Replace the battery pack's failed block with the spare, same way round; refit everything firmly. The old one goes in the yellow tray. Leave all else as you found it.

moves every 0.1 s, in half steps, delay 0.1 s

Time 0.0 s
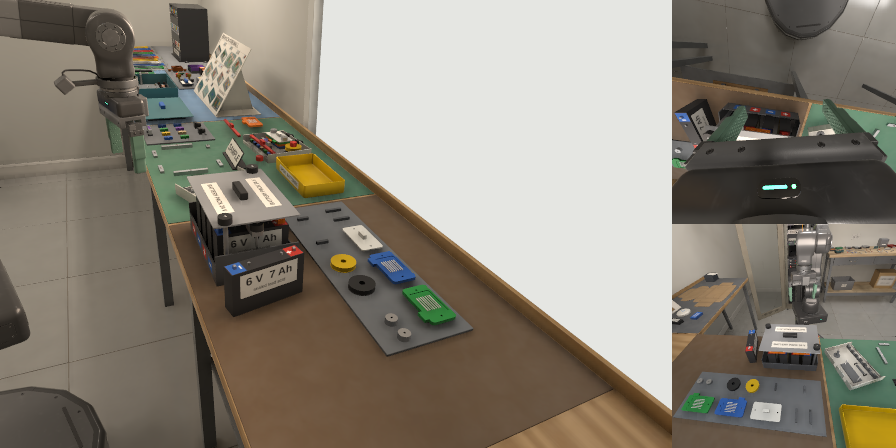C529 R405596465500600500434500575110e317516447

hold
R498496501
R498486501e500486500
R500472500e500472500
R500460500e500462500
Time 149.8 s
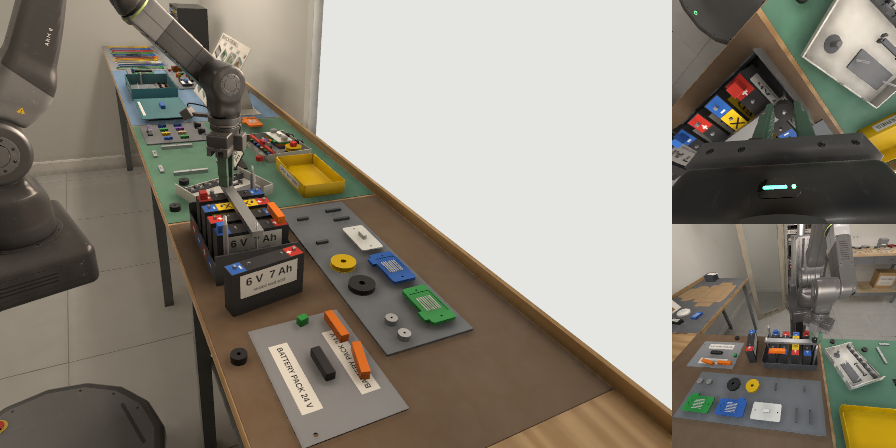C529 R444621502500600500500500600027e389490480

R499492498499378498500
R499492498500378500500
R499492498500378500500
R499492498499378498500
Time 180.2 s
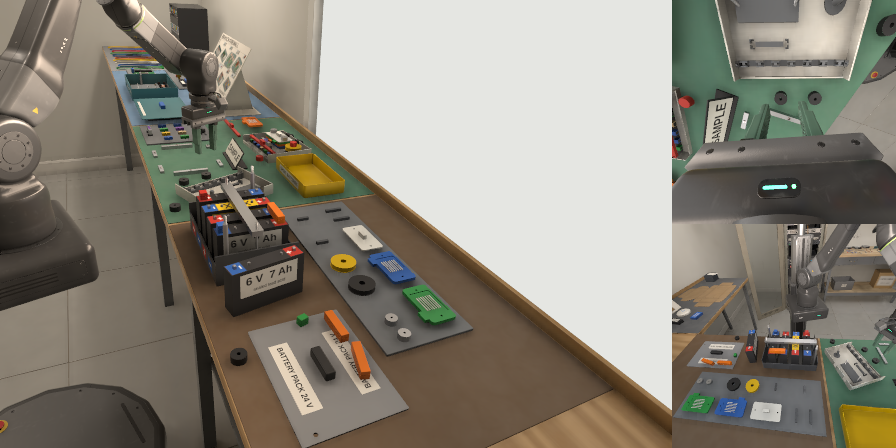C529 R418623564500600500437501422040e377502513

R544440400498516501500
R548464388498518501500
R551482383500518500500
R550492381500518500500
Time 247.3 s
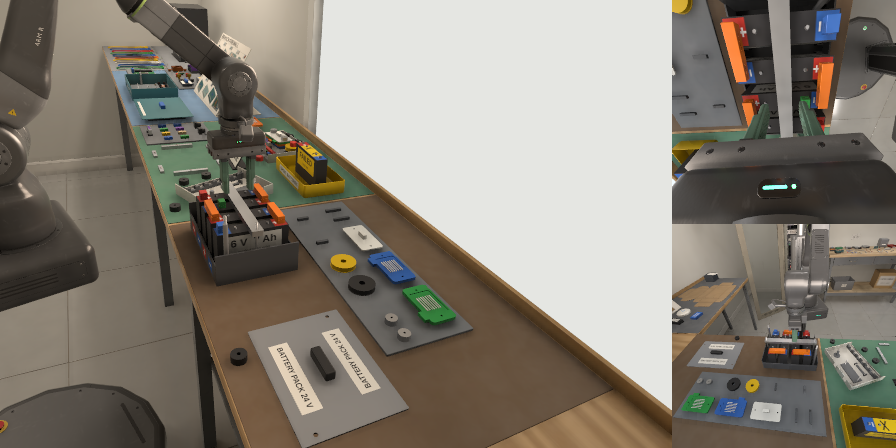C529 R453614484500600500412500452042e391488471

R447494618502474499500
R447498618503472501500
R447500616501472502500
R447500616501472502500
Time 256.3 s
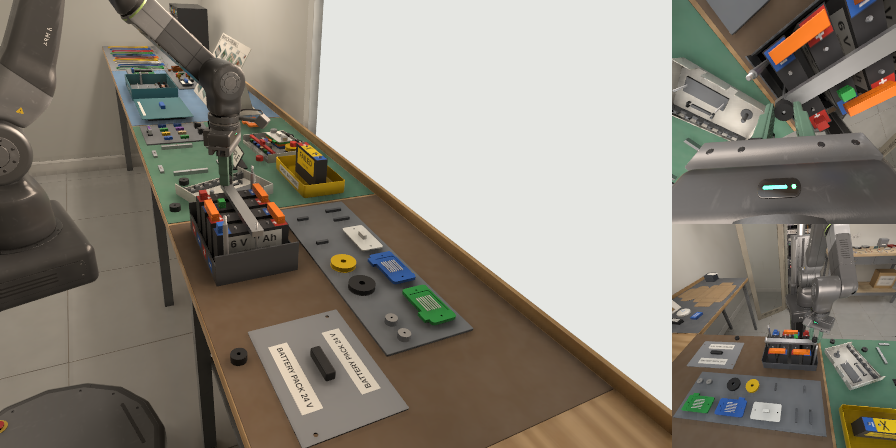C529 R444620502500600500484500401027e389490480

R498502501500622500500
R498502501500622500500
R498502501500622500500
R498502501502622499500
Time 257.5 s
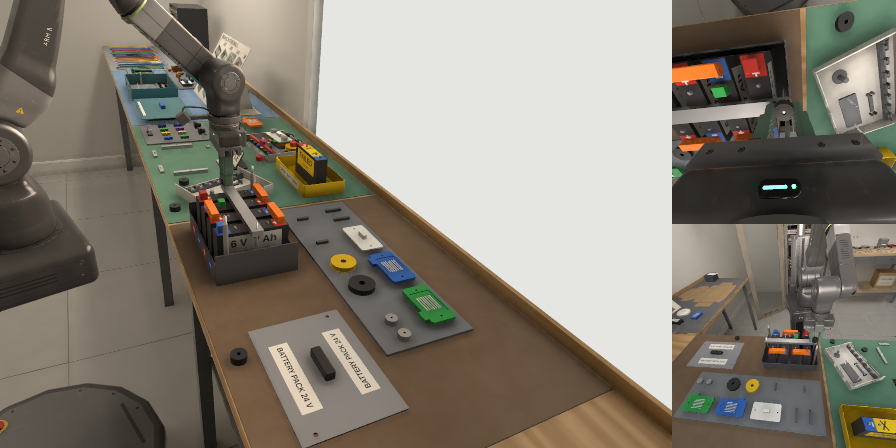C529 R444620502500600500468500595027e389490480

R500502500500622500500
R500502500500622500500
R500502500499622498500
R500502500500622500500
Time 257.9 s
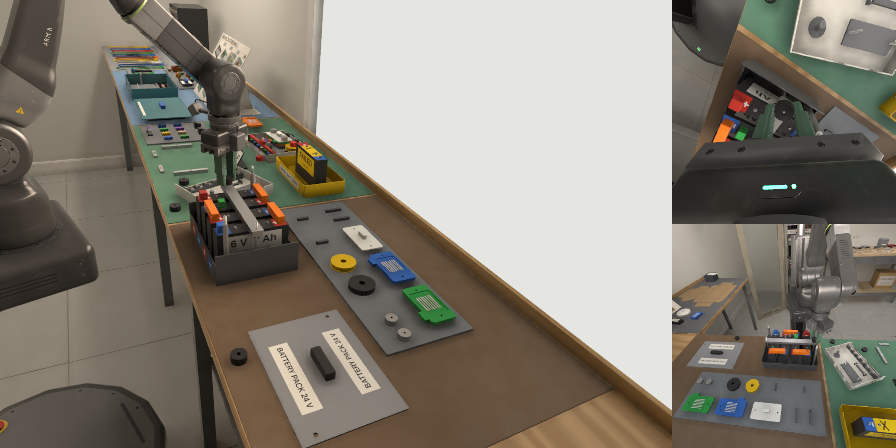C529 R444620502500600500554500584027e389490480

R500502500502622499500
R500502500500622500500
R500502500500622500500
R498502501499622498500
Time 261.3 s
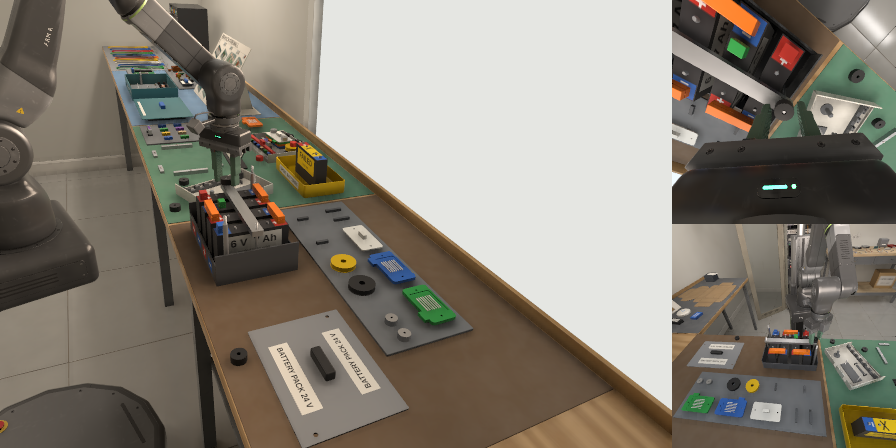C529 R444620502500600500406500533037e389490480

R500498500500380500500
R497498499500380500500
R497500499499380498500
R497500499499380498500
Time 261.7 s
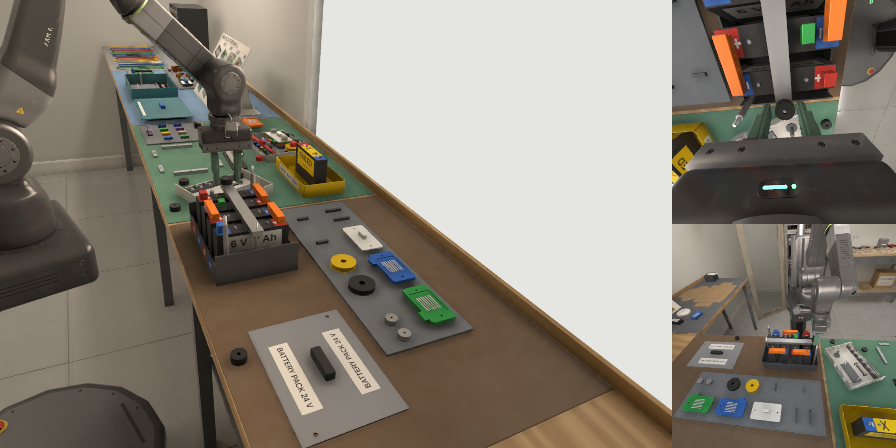C529 R444620502500600500415500447037e389490480

R497498499500380500500
R499498498500388500463
R499498498500428500500
hold
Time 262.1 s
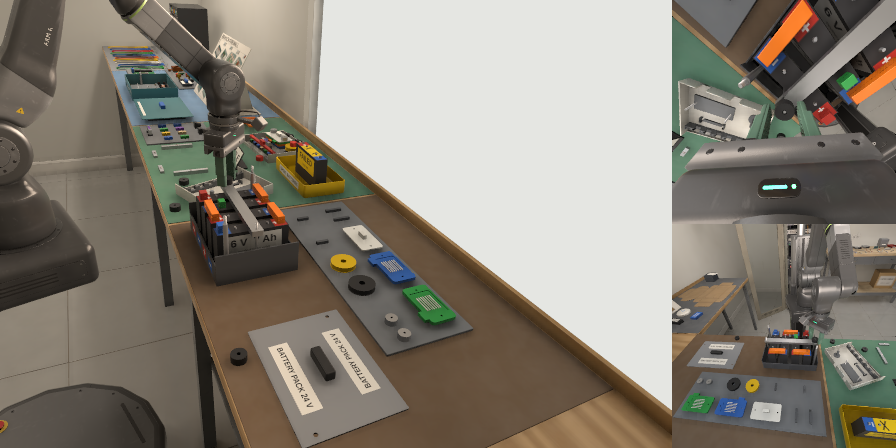C529 R444620502500600500485500401037e389490480

hold
R498498501500508500500
R498498501500550500500
R498498501500594500500
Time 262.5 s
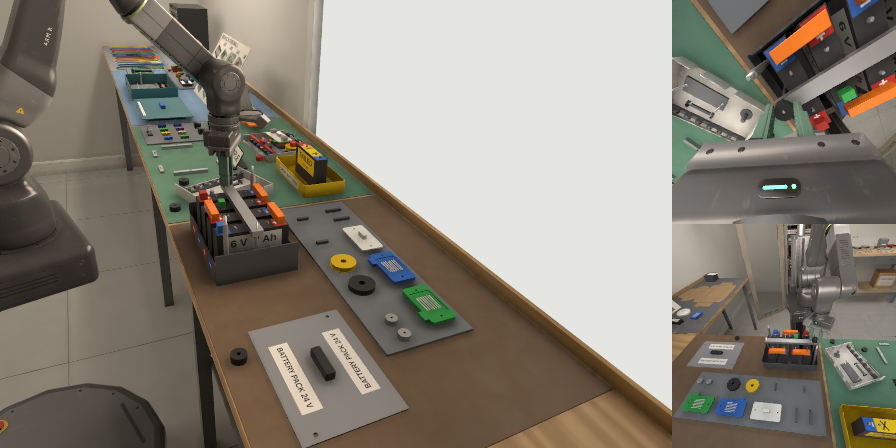C529 R444620502500600500495500400027e389490480

R498498501500616500500
R498498501500622500500
R498498501500622500500
R498498501500622500500
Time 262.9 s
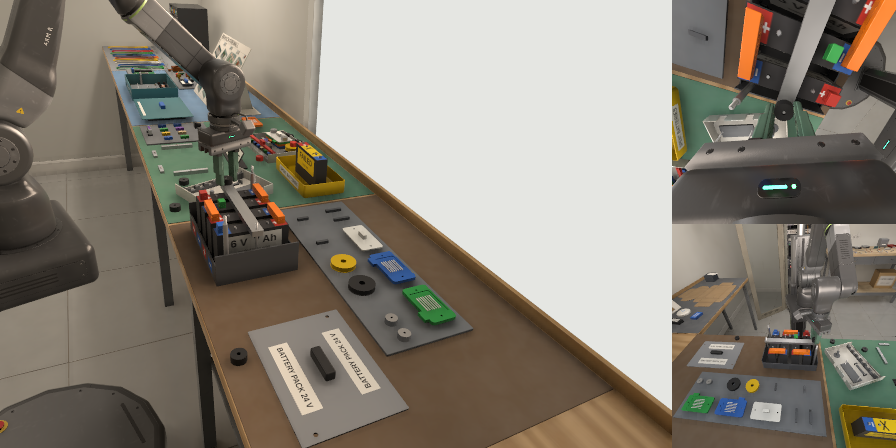C529 R444620501500600500427500432027e389490480

R498498501500622500500
R498498501500622500500
R498498501500622500500
R499498503502622499500
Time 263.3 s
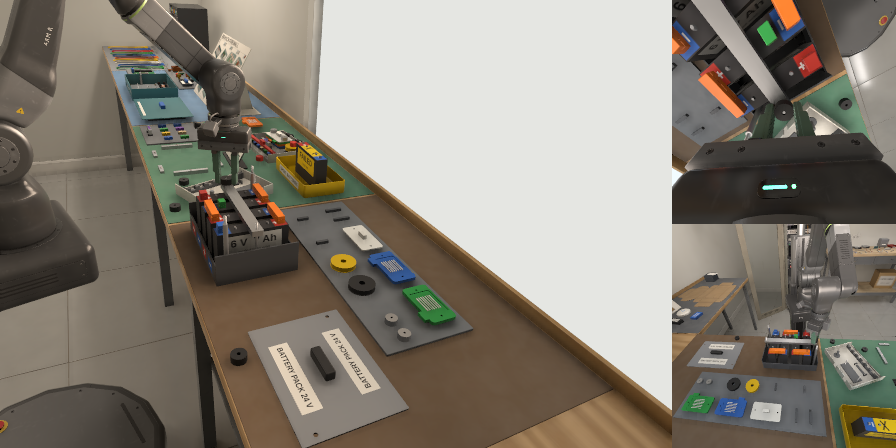C529 R444620501500600500401500514027e389490480

R499498503502622499500
R499498503500622500500
R500498500500622500500
R500498500502622499500
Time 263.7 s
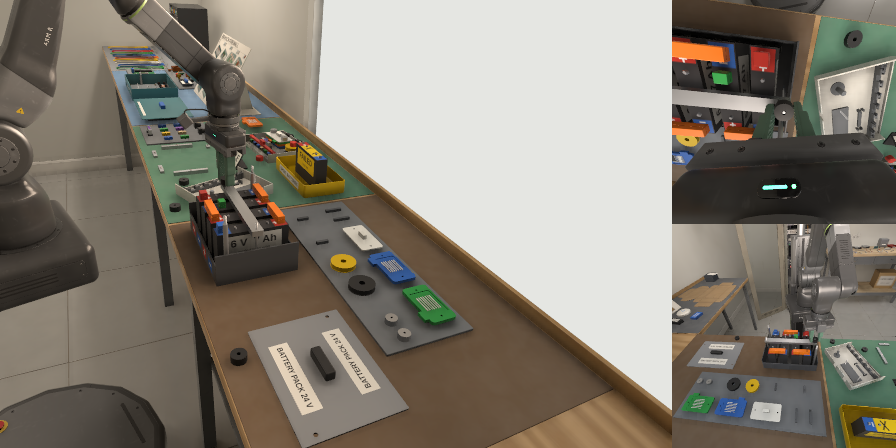C529 R444620502500600500448500586027e389490480

R500498500500622500500
R500498500500620500500
R500498500501620497500
R500498500499620498500
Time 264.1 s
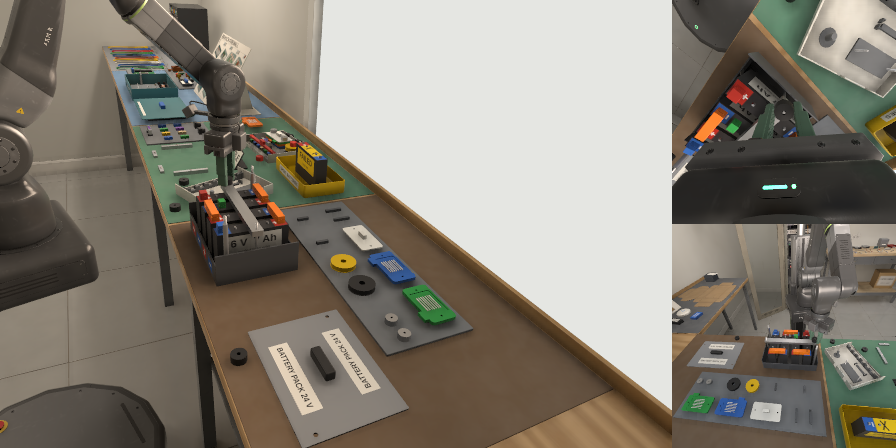C529 R444620502500600500534500594027e389490480

R500498500500620500500
R500498500502620499500
R500498500500622500500
R500498500500622500500
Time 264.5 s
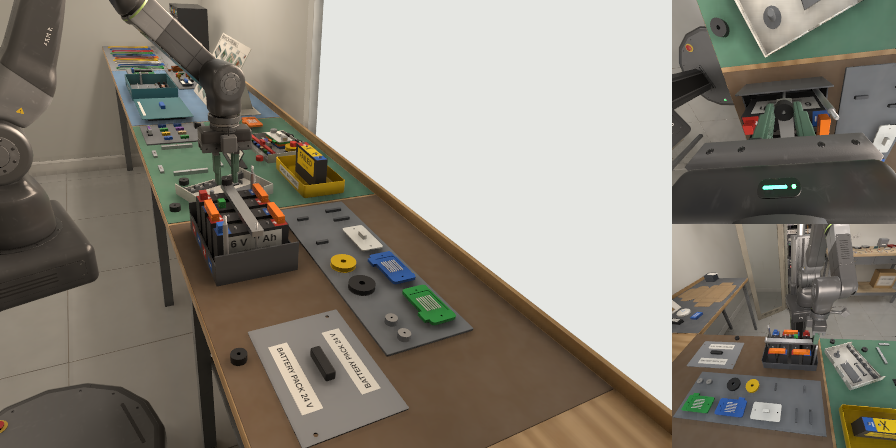C529 R444620502500600500594500533027e389490480

R498498501499620498500
R498498501500612500500
R498498501500572500500
hold
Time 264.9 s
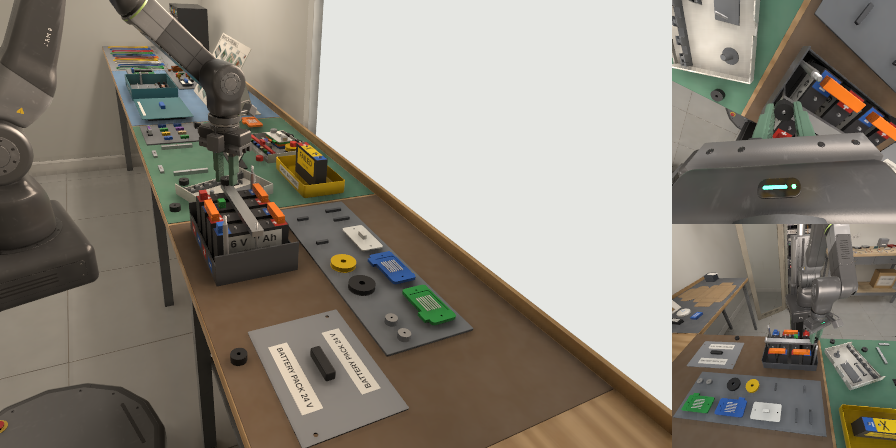C529 R444620502500600500586500449027e389490480

hold
hold
R498498501499500498510
hold
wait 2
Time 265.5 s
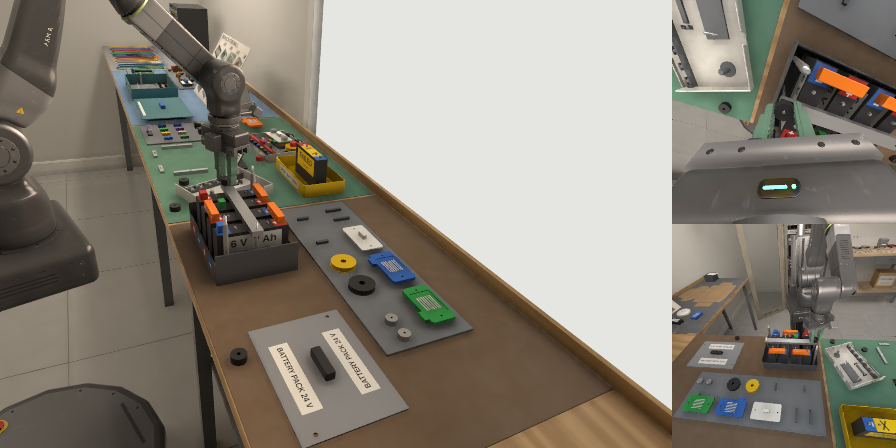C529 R444620502500600500579500439027e389490480

hold
hold
R499500498500472500500
R499500498500426500500
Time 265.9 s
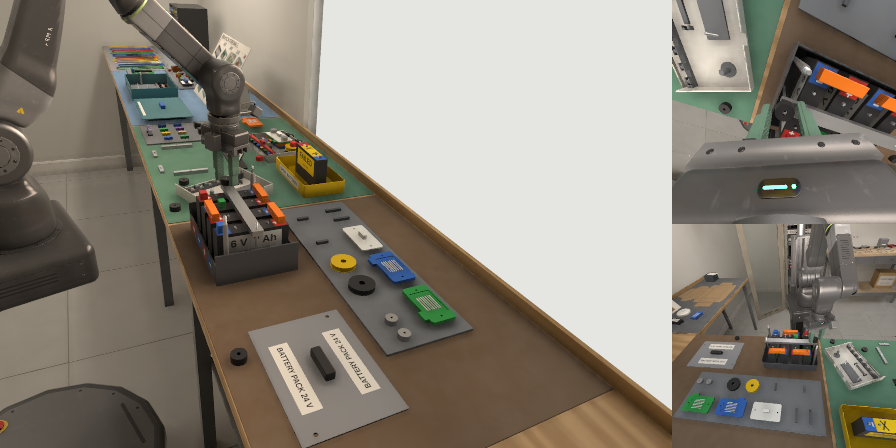C529 R444620502500600500581499441037e389490480

R499500498500392500500
R497498499500382500500
R497498499500380500500
R497498499500380500500
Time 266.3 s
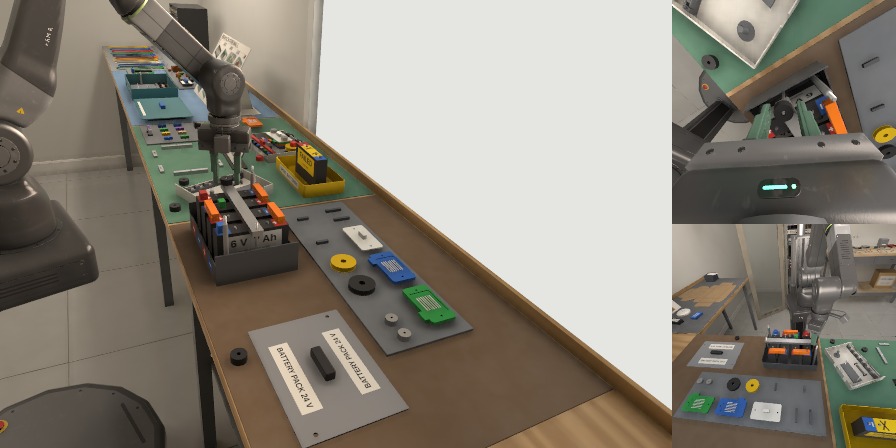C529 R444620502500600500599500514037e389490480

R497498499500380500500
R499498498500380500500
R499500498500380500500
R497500499500380500500
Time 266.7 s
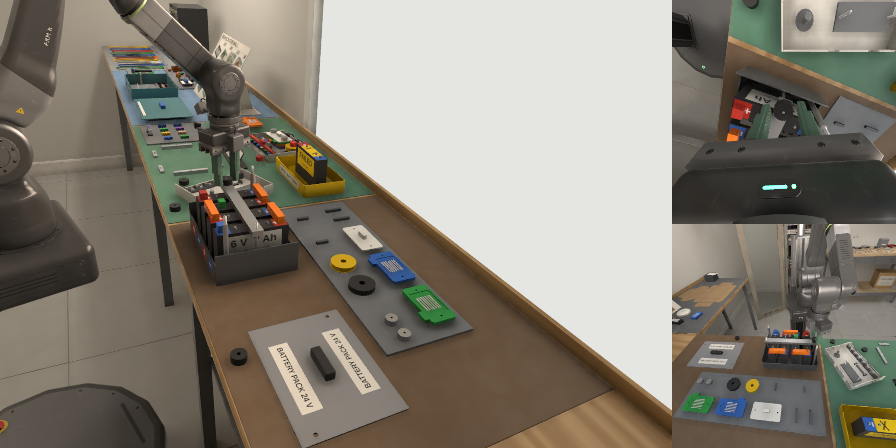C529 R444620502500600500552500586037e389490480

R498500501500380500500
R498498501500378500500
R497498499497378499500
R497498499499380498500
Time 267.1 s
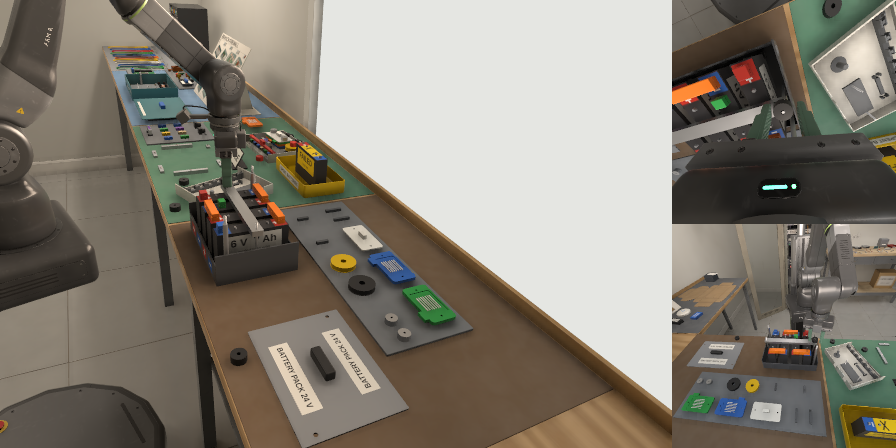C529 R444620502500600500466500594037e389490480

R497498499500380500500
R499498498500380500500
R499500498500380500500
R500500500500380500500
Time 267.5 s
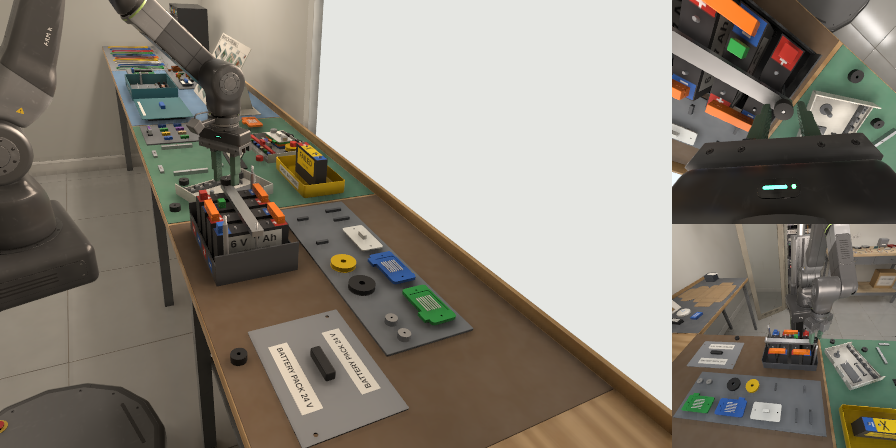C529 R444620502500600500406500533037e389490480

R498500501500380500500
R497498499499380498500
R497498499499380498500
R497498499500380500500
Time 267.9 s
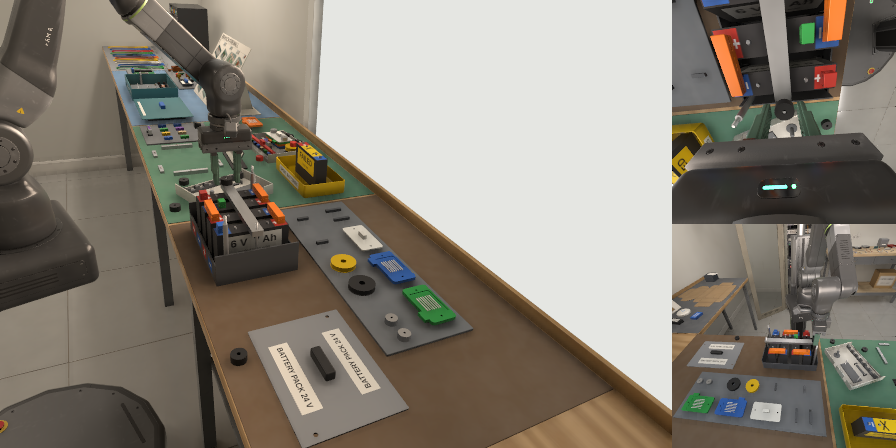C529 R444620502500600500415500447037e389490480

R499500498500406500463
R499500498500452500500
hold
hold
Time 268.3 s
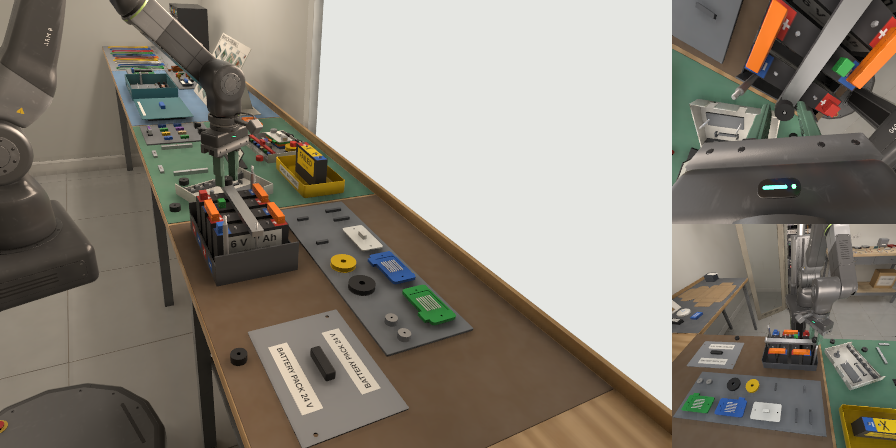C529 R444620502500600500455500411037e389490480

hold
hold
R500498500499528498500
R500498500499574498500
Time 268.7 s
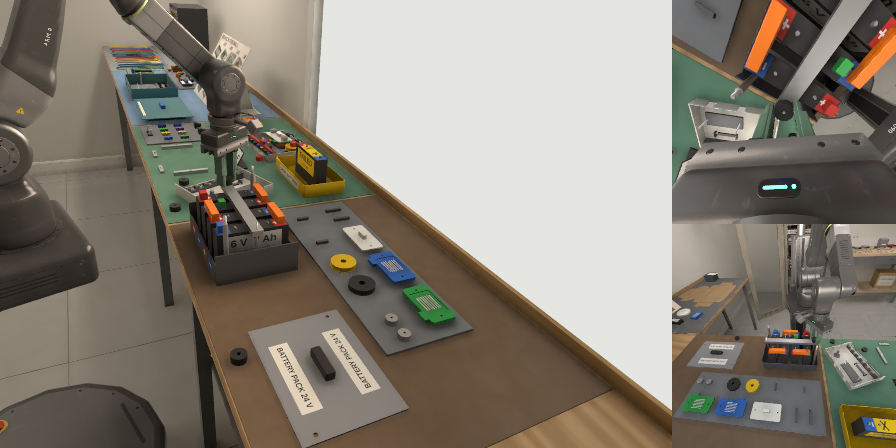C529 R444620502500600500452500412026e389490480

R498498501502608499500
R498498501502620499500
R498498501502620499500
R498498501500620500500
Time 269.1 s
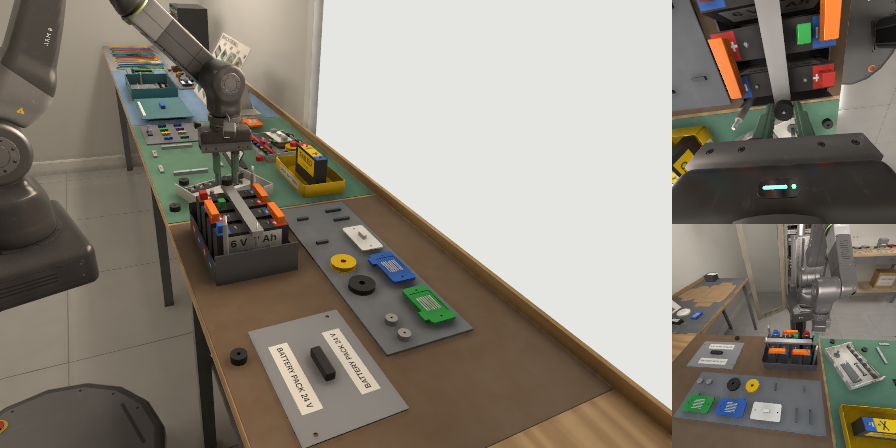C529 R444620502500600500404500471026e389490480

R498498501500620500500
R498498501500620500500
R498498501500620500500
R498498501499620498500
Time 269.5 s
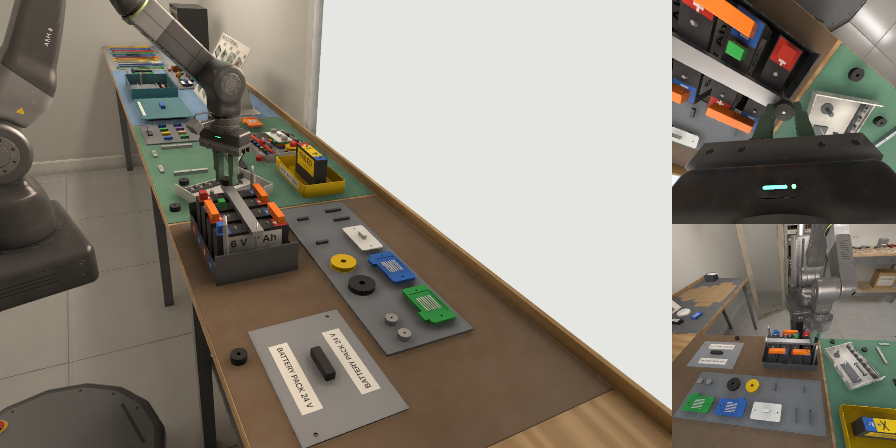C529 R444620502500600500417500555026e389490480

R498498501499622498500
R498498501499622498500
R498498501500620500500
R498498501500620500500
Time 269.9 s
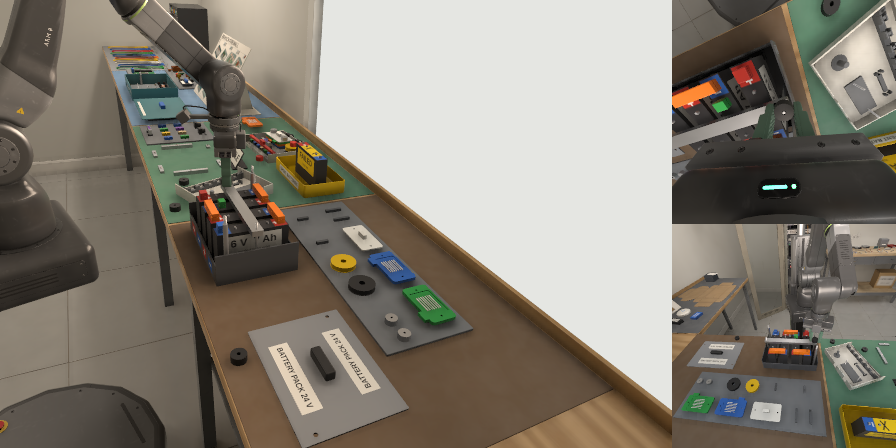C529 R444620502500600500491500600026e389490480

R498498501500620500500
R498498501500620500500
R498498501500620500500
R498498501500620500500
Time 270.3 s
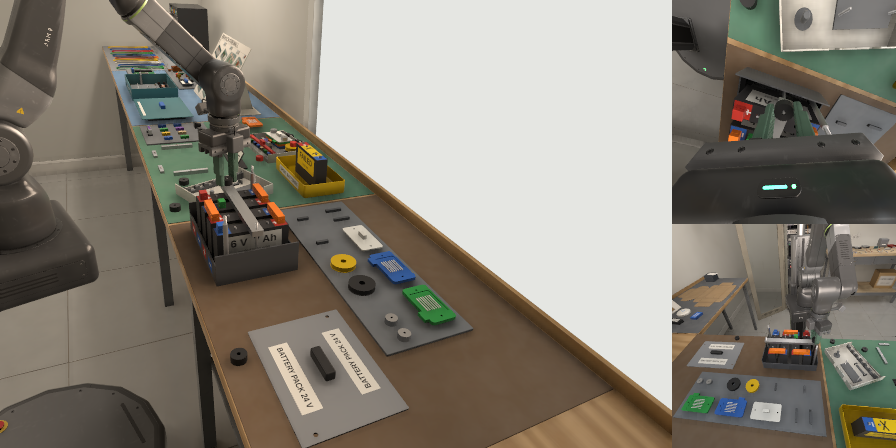C529 R444620502500600500571500570026e389490480

R498498501500622500500
R498498501500622500500
R498498501500620500500
R498498501500620500500
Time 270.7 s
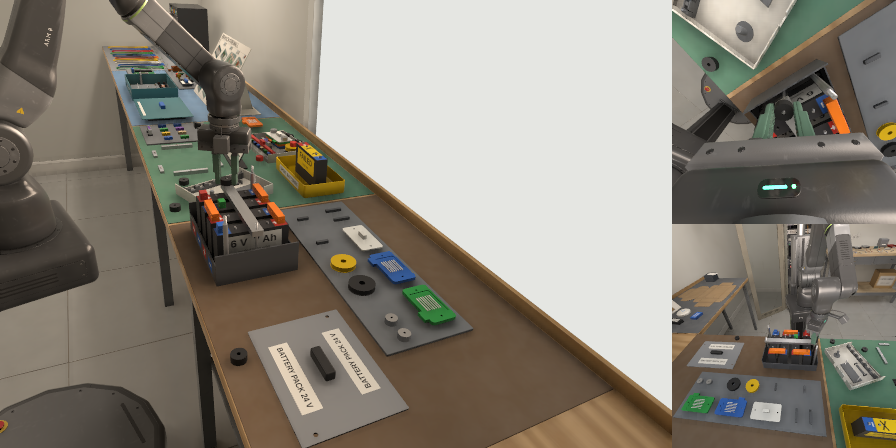C529 R444620502500600500599500488026e389490480

R498498501502594499500
R498498501500546500500
R498498501500512500500
hold
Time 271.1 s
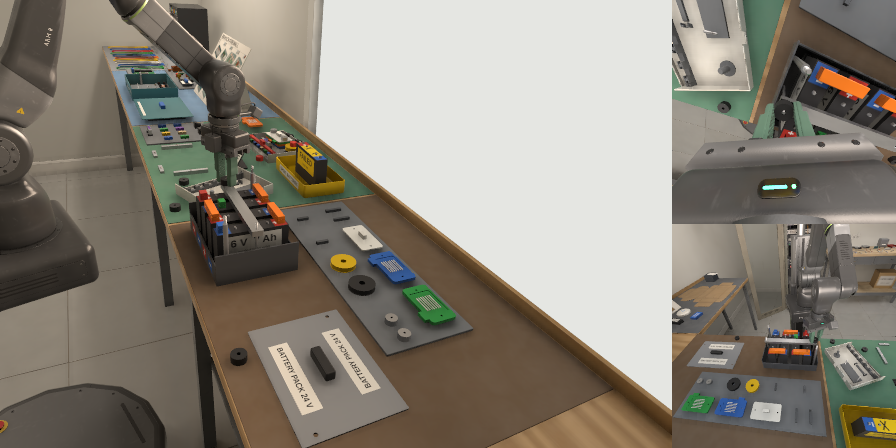C529 R444620502500600500580500439026e389490480

hold
R498498501500500500511
hold
hold
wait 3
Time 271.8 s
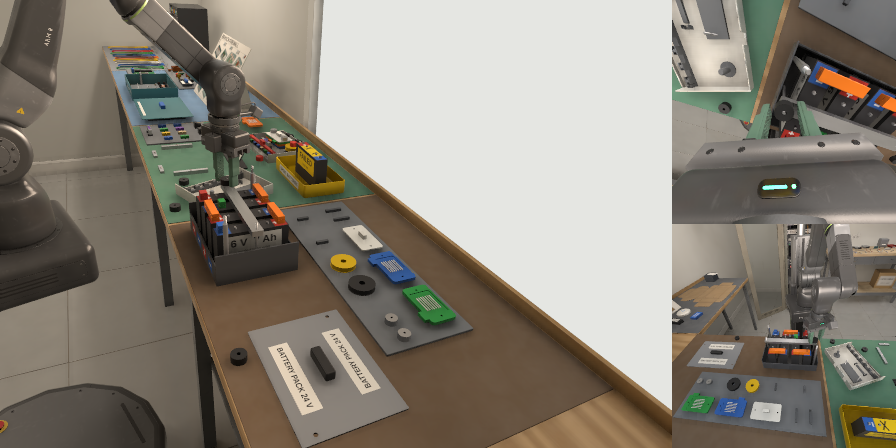C529 R444620502500600500579500439037e389490480

R499498498500474500500
R499498498500426500500
R497500499500392500500
R497500499500380500500
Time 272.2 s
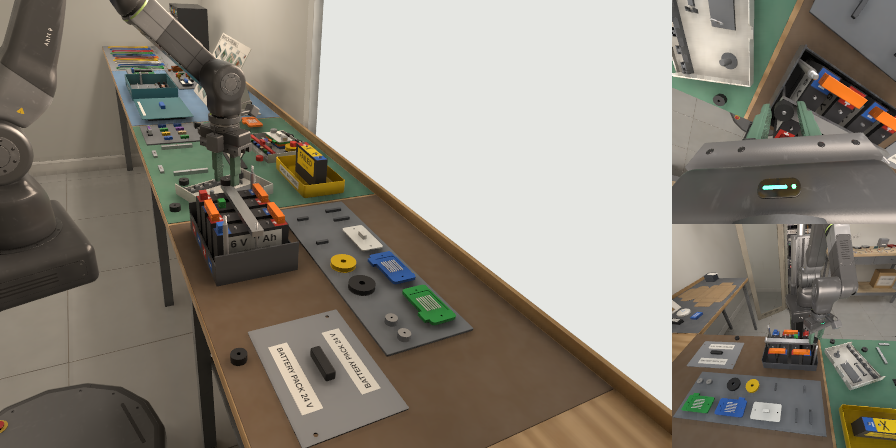C529 R444620502500600500592500460037e389490480

R497498499500380500500
R499498498500380500500
R499498498500380500500
R498500501500380500500
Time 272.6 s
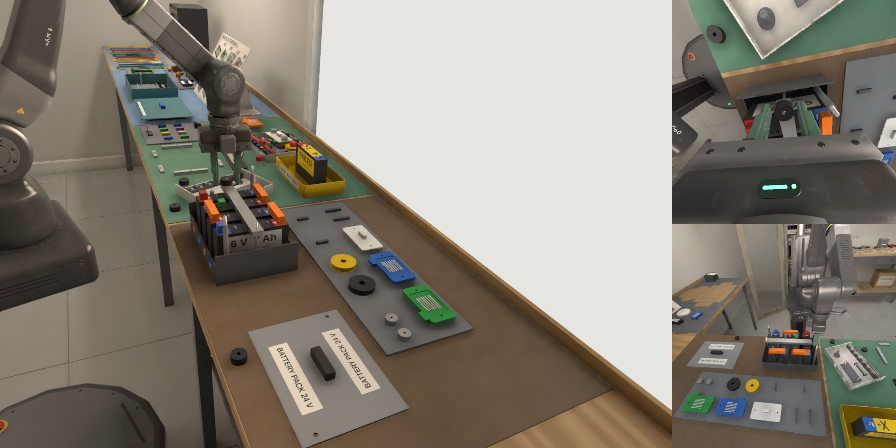C529 R444620502500600500589500546037e389490480

R498498501500380500500
R497498499500380500500
R499498498500380500500
R499500498500380500500
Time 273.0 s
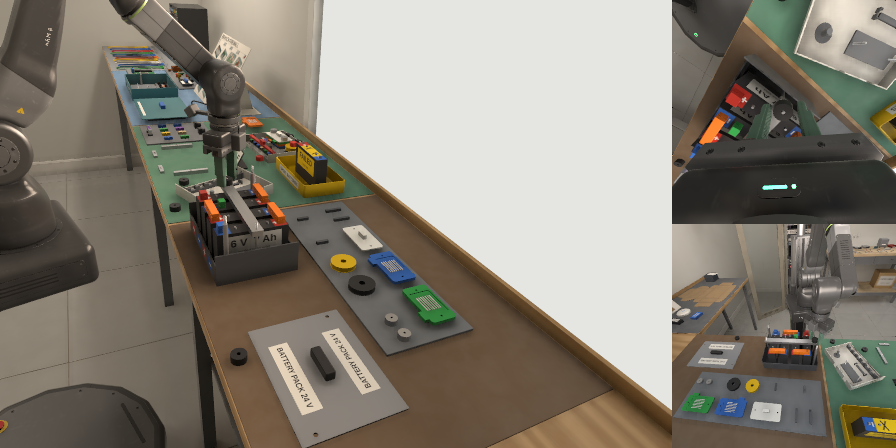C529 R444620502500600500521500598037e389490480

R497500499500380500500
R497498499500378500500
R498498501500378500500
R500498500500380500500
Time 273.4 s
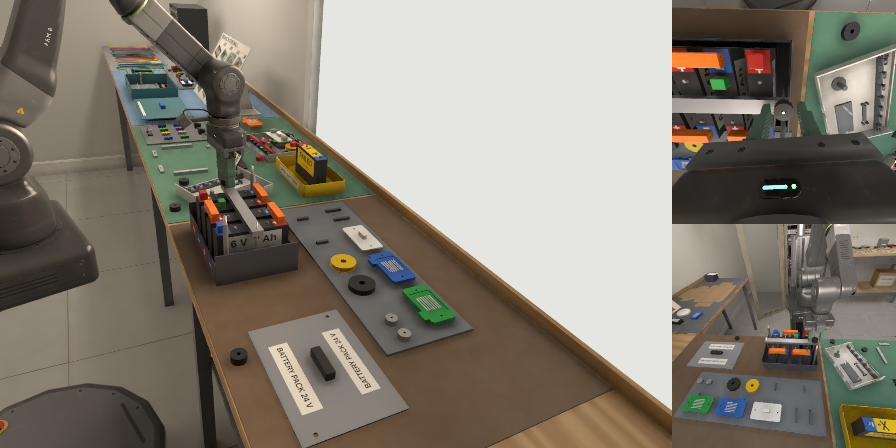C529 R444620502500600500437500578037e389490480

R497500499500380500500
R497500499499380498500
R497500499499380498500
R499498498500380500500
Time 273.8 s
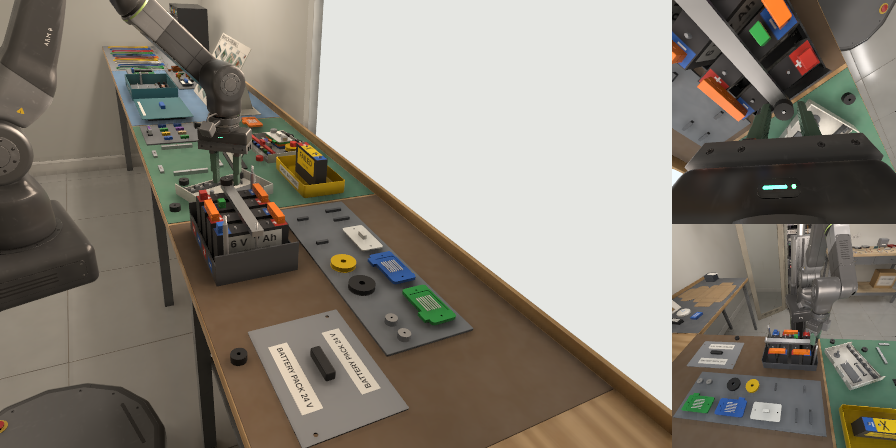C529 R444620502500600500400500500037e389490480

R499498498500380500500
R499498498500380500500
R498498501500406500463
R498498501500454500500
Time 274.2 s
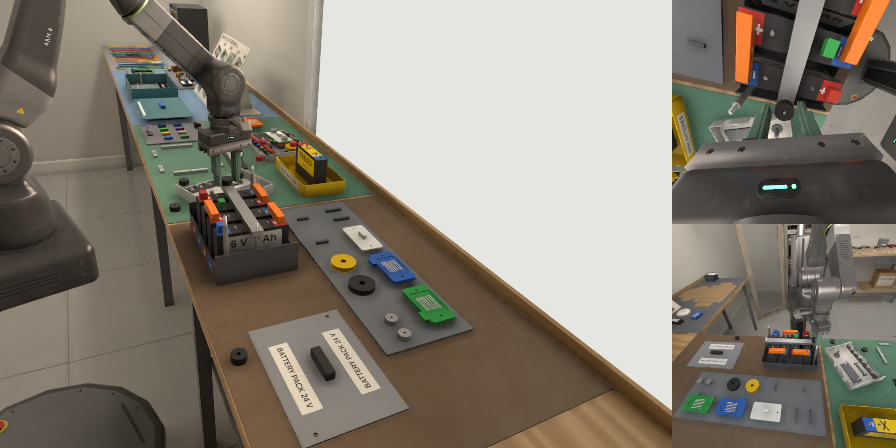C529 R444620502500600500437500422037e389490480

R497500499499488498500
hold
hold
hold
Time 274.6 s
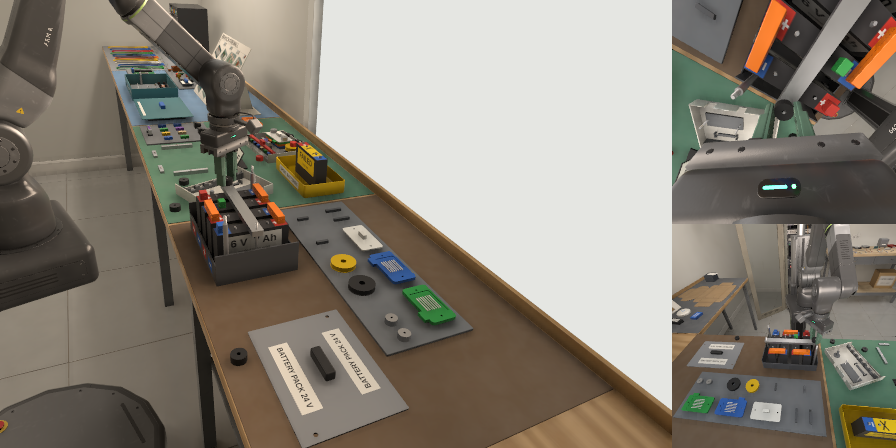C529 R444620502500600500454500411026e389490480

R498500501500526500500
R498500501502574499500
R498500501502608499500
R498500501502620499500
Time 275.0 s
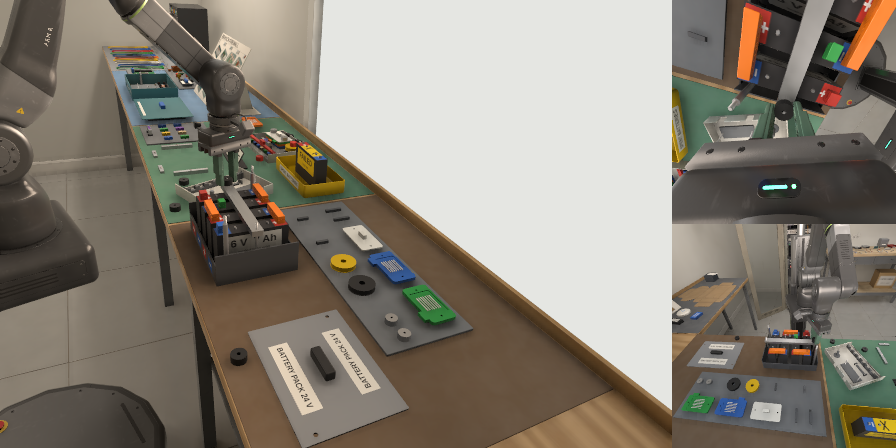C529 R444620502500600499426500432026e389490480

R498500501502620499500
R498500501502620499500
R498500501502620499500
R498500501502620499500
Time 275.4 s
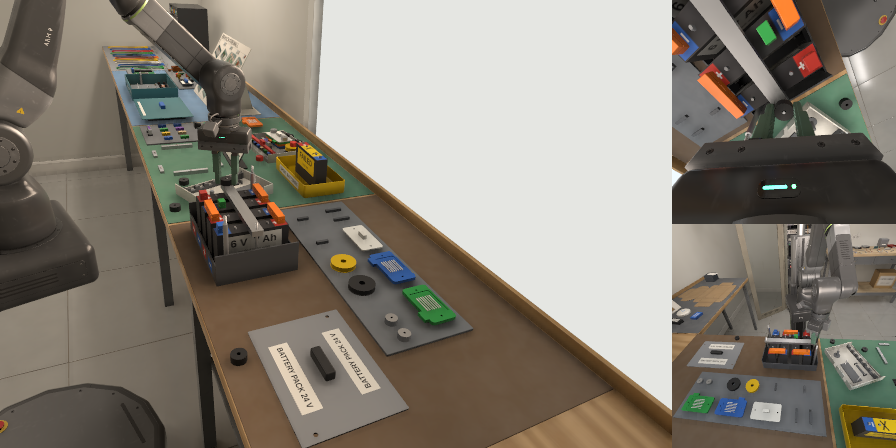C529 R444620502500600500401500514026e389490480

R498500501502620499500
R498500501502620499500
R498500501500622500500
R498500501500622500500
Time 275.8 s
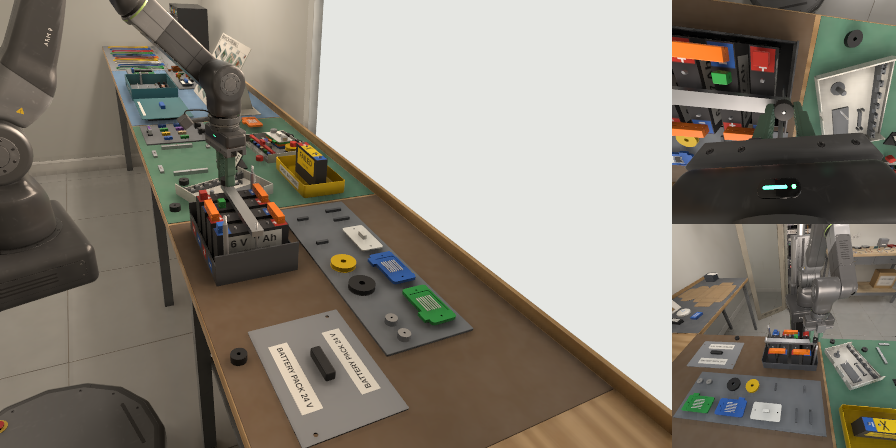C529 R444620502500600500449500586026e389490480

R498500501500620500500
R498500501500620500500
R498500501500620500500
R498500501500620500500
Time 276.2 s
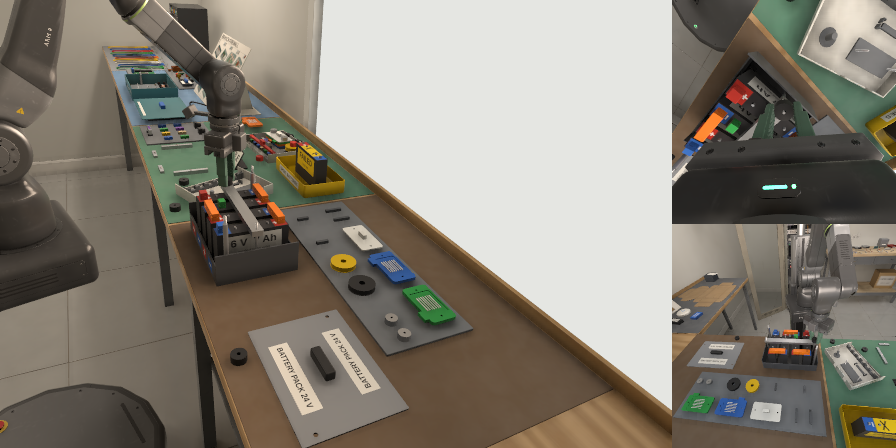C529 R444620502500600500534500594026e389490480

R498500501500620500500
R498500501500620500500
R498500501500622500500
R498500501500622500500
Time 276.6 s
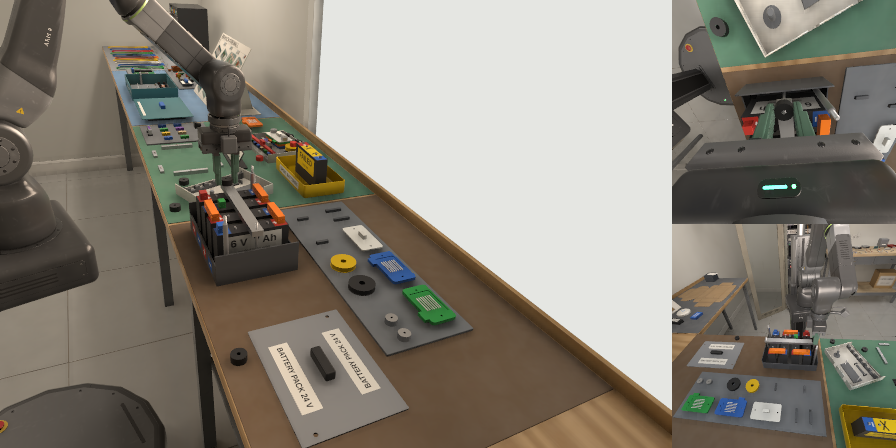C529 R444620502500600500595500533026e389490480

R498500501500620500500
R498500501500620500500
R498500501500594500500
R498500501500546500500
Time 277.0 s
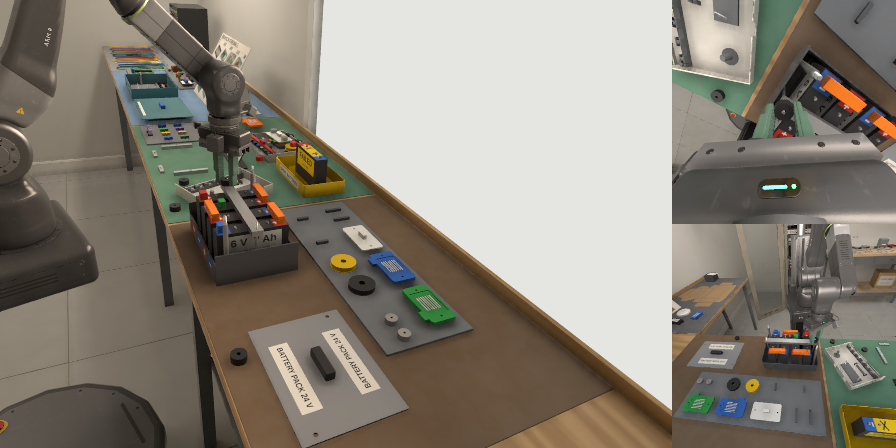C529 R444620502500600500586500449026e389490480

R498500501500512500500
hold
hold
R498500501500500500511
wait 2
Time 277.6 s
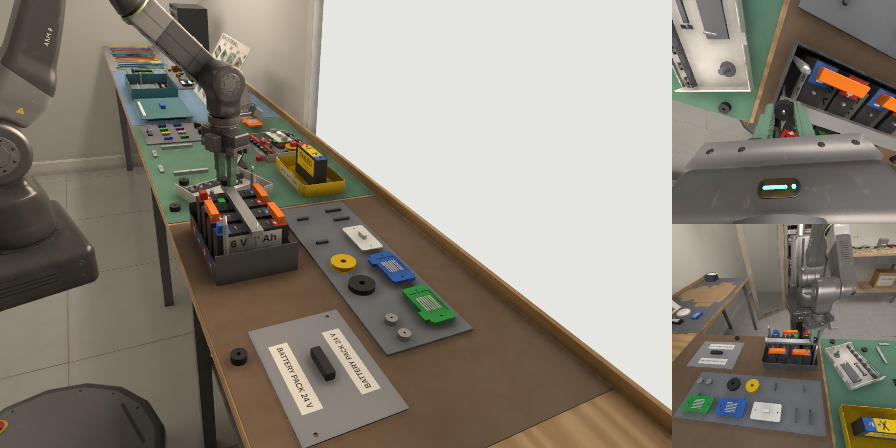C529 R444620502500600500579500439026e389490480

hold
R500498500500472500500
R499498498500426500500
R499498498500392500500
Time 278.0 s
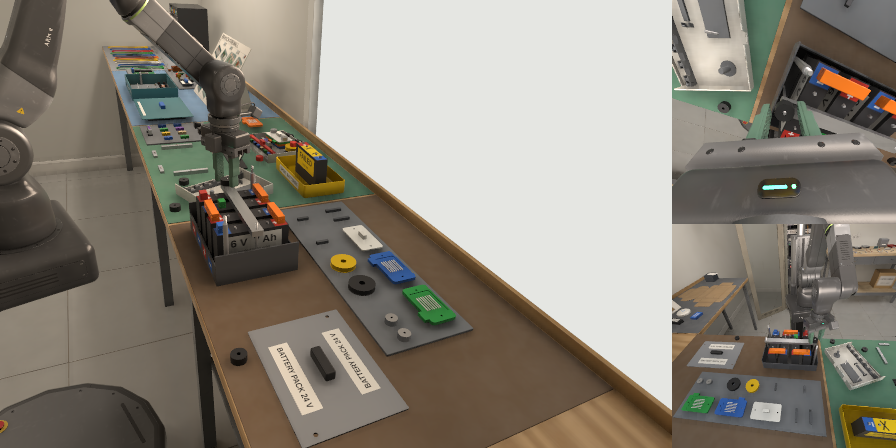C529 R444621502500600500583500445037e390490481

R497498499500380500500
R497498499500380500500
R497500499500380500500
R497500499500380500500
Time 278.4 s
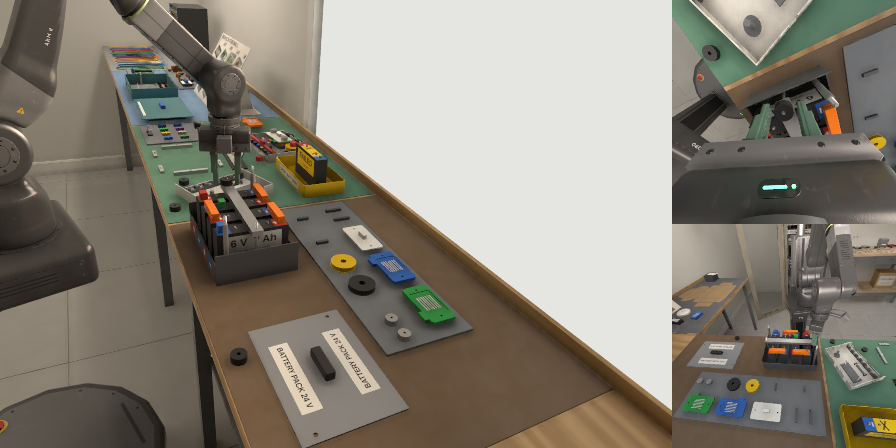C529 R444620502500600500597500525037e389490481

R497498499500380500500
R499498498500380500500
R500498500500380500500
R500500500500380500500
